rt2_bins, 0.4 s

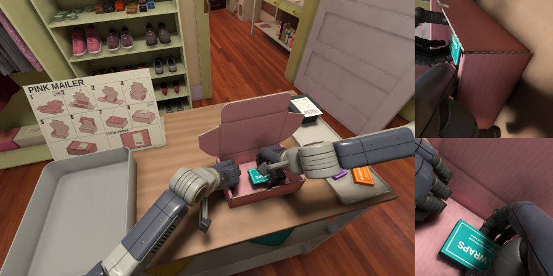R 458 -33 49, -1 6 -100, 100 7 0, 50, tips 15 12 124, 21 77 125, 4 77 125, -13 76 122, -27 73 109. L 484 105 26, 61 6 -79, 0 100 8, 40, tips 15 -19 124, 21 -74 125, 4 -74 125, -12 -75 122, -28 -77 109. Base. Camera 154 183 584, 68 -8 -73, -18 -98 -5

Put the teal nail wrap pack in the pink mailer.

0 129 129 108 128 128 128 163 128 128 128 128 128 128 128 128 128 128 128 128 128 128 128 128 128 128 128 128 128 150 128 128 128 128 128 128 128 128 128 128 128 128 128 128 128 128 128 128
